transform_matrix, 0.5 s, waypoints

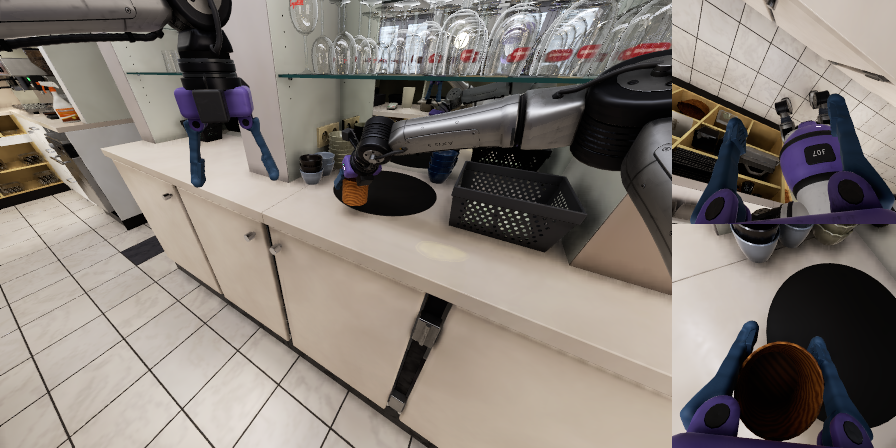R 697 -195 75, 70 3 -71, 4 -100 0, 62. L 498 60 199, 0 0 -100, 0 -100 0, 100. Camera 126 -19 339, 80 -18 -57, -22 -97 0
right matrix: 0.709 0.037 0.704 0.697 0.025 -0.999 0.027 -0.195 0.705 -0.001 -0.710 0.075; gripper: 0.062
left matrix: 1.000 0.001 0.001 0.498 0.001 -1.000 -0.001 0.060 0.001 0.001 -1.000 0.199; gripper: 0.100

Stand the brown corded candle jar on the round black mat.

right matrix: 0.703 -0.141 0.697 0.766 -0.102 -0.990 -0.097 -0.291 0.704 -0.003 -0.710 0.072; gripper: 0.053
left matrix: 1.000 0.001 0.000 0.498 0.001 -1.000 0.000 0.060 0.000 0.000 -1.000 0.199
